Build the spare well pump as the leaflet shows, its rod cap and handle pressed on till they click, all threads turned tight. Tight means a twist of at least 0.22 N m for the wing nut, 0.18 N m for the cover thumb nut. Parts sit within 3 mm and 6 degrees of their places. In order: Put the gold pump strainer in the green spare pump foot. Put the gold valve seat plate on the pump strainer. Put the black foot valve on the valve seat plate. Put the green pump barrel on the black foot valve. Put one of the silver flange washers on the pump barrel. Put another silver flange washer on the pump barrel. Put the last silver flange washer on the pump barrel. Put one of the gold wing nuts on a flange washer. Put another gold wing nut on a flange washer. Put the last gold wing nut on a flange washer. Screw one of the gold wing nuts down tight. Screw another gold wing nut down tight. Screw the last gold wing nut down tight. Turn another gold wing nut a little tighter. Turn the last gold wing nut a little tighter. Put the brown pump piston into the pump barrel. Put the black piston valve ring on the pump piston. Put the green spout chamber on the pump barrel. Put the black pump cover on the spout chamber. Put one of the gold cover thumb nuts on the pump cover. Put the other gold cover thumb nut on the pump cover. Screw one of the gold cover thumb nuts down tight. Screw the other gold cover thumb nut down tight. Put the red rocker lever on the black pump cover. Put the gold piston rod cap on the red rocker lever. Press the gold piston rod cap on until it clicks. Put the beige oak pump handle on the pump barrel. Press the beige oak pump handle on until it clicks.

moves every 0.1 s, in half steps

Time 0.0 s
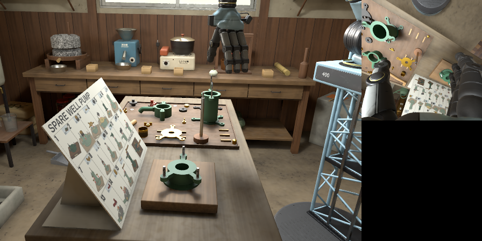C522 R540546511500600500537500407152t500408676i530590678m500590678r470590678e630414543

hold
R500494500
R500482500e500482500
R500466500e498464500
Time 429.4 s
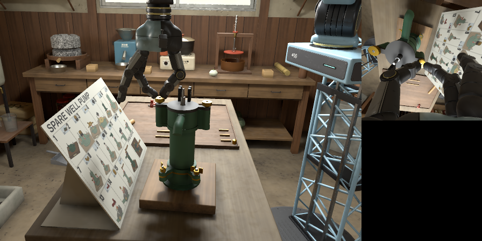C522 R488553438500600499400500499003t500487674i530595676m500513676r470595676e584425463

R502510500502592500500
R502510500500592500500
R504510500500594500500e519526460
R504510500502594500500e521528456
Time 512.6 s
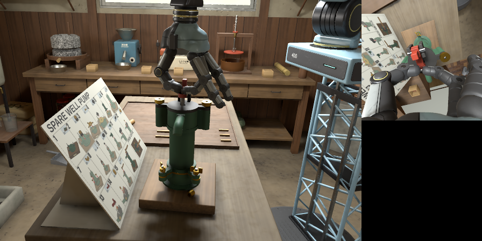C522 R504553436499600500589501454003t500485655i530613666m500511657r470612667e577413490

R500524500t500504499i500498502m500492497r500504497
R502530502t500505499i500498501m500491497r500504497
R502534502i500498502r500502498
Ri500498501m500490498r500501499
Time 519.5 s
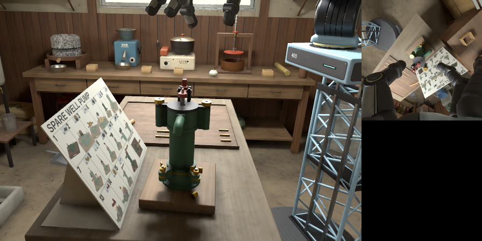C522 R517505413500600500417500444079t500448676i530625657m500550678r470625657e603402483

R505498476500536500500
R501500490500516500500
hold
R502498500
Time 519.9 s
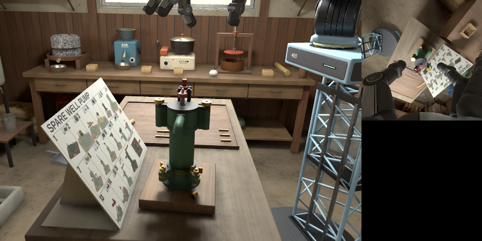C522 R518504410500600500411500454079t500448676i530625657m500550678r470625657e603404480

hold
hold
hold
R505530494502498500500t500501500m500499500
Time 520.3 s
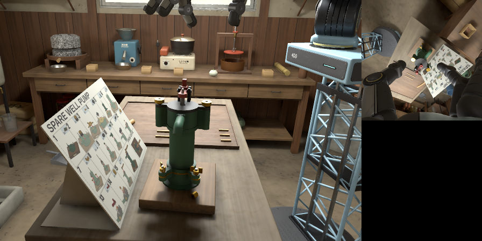C522 R518505410500600500411500454079t500448676i530625657m500550678r470625657e603404480

R510564487506496503500t500504499m500496499
R512588481509492505500t500508494m500492494
R512594481511490507500t500510489m500490489e502528450
R510598487513490510500t500511485m500490485
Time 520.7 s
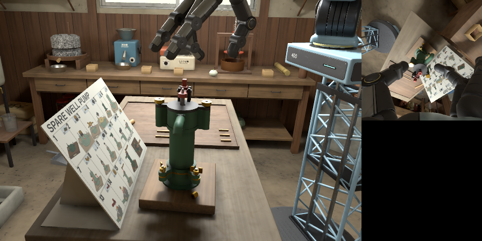C522 R520524406496600507414500449059t500457669i530625657m500539669r470625657e602408472

R507598491515488512500t500510487m500491488
R505602494515488512500t500509492m500491494
R502600496515488512500m500490498
R504600498515488512500t500503499m500494500
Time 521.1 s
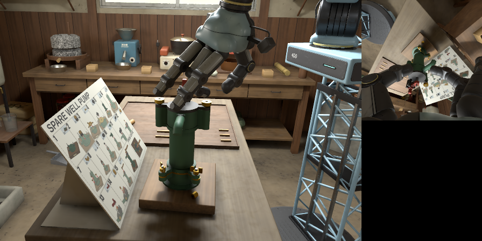C522 R521546405487597518419500441036t500468657i530625657m500528660r470625657e602417460

R504602498515486512500t500503500m500495499
R502602498515486514500t500505502m500496500
R502600498515486514500t500504501m500499500
R502600500513488514500t500505498i500498502m500494497r500497502
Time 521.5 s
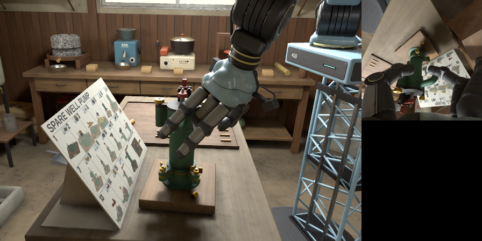C522 R521569405476593528425501433029t500472658i530625657m500524660r470625657e603429446

R502602502513488514500t500500499i500500501m500499500r500500501
R500602504511488513500t500503500
R497600506509490511500t500503499i500497502m500493498r500499501
R493598509507492509500t500500501i500500499m500500501r500501500
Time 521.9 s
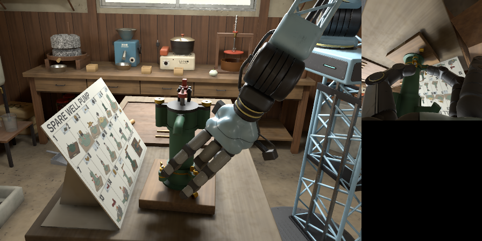C522 R520591406467588533431501428021t500475657i530620661m500519659r470623658e606444433

R486596513505494507500t500501501i500504496
R484584514i500505496
R484564516500498502500i500505496m500502500
R489536511i500504496
